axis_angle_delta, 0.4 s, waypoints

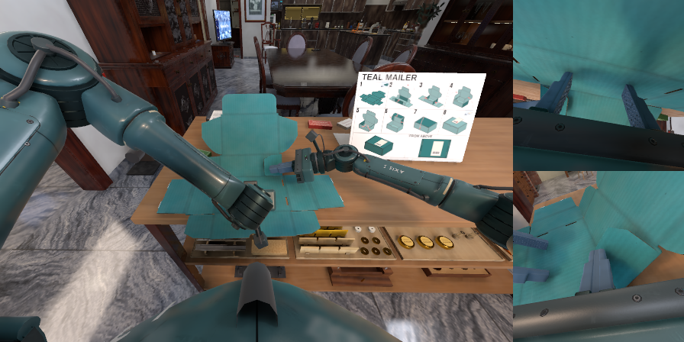R 527 -54 861, 18 92 -35, 98 -20 0, 0. L 430 17 838, 69 3 -72, -4 100 0, 70. Base. Head 0 42. Camera 111 0 1224, 75 0 -67, 0 -100 0

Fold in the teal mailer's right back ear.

right position: -1.0 -2.5 1.5; rotation: -0.04 0.35 0.94 0.7
left position: -0.5 1.0 0.5; rotation: -0.76 0.63 -0.19 7.9; gripper: 3.0
base: 0.0 0.0 0.0
